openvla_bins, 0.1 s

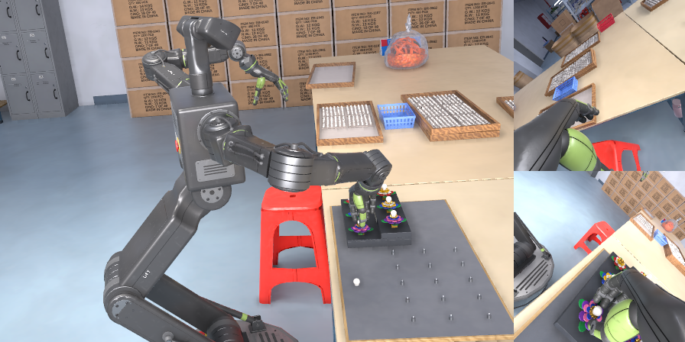R 281 135 1681, 8 93 35, -12 -34 93, 25, tips 13 28 124, 21 68 125, 4 67 125, -13 66 121, -28 69 109. L 50 -264 2284, 9 93 35, -97 16 -17, 96, tips 15 12 123, 21 -106 124, 4 -106 125, -13 -107 122, -28 -104 102. Base. Camera 815, -9 -93 -35

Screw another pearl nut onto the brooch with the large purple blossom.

128 128 128 125 100 117 65 129 128 128 128 128 128 128 128 128 128 128 128 128 128 128 128 128 128 128 128 128 255 128 128 128 128 128 128 128 128 128 128 128 128 128 128 128 128 128 128
